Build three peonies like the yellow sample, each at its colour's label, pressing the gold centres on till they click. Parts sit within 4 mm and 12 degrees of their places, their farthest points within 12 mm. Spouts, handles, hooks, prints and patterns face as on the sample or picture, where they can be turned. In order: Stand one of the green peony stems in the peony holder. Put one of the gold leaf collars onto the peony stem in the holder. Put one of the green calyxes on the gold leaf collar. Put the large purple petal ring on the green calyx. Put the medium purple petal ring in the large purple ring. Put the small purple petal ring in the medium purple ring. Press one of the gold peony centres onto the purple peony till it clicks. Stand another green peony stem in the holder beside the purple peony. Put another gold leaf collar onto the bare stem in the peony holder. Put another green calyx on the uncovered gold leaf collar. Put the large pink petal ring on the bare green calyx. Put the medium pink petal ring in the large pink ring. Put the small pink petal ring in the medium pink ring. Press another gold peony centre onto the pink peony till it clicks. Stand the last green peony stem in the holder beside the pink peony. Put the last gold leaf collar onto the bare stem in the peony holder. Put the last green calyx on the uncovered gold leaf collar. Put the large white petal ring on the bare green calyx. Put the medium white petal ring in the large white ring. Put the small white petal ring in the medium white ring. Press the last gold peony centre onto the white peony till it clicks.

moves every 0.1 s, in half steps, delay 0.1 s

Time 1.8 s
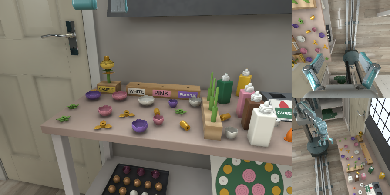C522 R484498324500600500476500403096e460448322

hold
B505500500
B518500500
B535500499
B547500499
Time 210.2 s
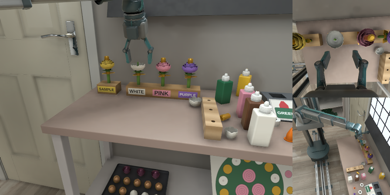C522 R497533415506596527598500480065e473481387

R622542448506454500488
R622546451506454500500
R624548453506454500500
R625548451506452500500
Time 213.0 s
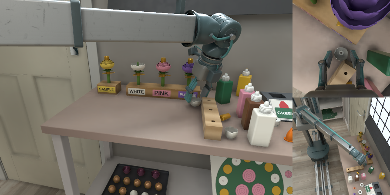C522 R541561398487594532593500537053e525506372

R500500500500500500482
hold
hold
hold
hold
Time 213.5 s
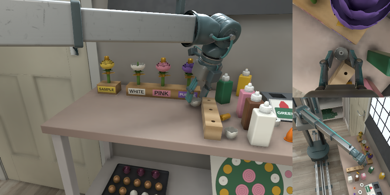C522 R541561398487594532593500537042e525506372

hold
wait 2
R496484501500502500490
R488466505500504500500
R462444515500516500500
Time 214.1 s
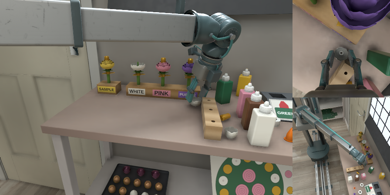C522 R541559398487594532593500536042e525504372

R433428524500528500500
R406422535500538500500
R388424540500544500500
R381428543500548500500
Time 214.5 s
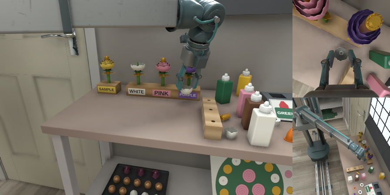C522 R529548403493594533598500520042e509494374

R379432545500550500500
R379432545500550500500
R379432545500550500500
R379432547501550502500
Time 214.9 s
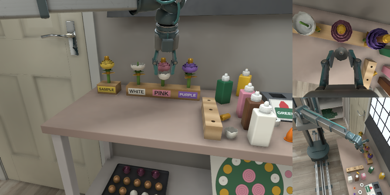C522 R510537410503594533600500493042e486485379

R385434551503550500500
R399442564503548500500
R420452578500542500500
R452472582500530500500
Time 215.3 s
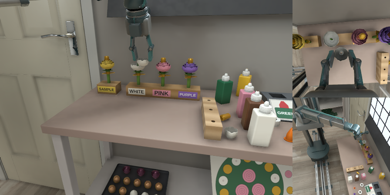C522 R493527419512594532594500467042e466477387

R481486575
R499496554
R508500533
hold
